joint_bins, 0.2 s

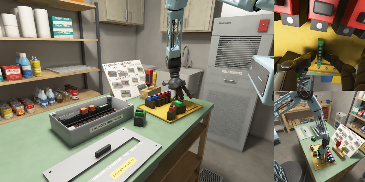R joints 19 58 -21 108 26 32 46, 488 -343 32, -24 5 -97, -21 -98 0, 20, tips 0 -22 176, 30 121 160, 0 21 178, -30 125 157. Torso joints 705. Camera 252 626 424, 47 -82 -31, -86 -50 1

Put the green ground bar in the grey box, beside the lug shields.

128 128 128 128 128 128 128 19 128 131 128 128 128 129 128 125 128 128 128 128 128
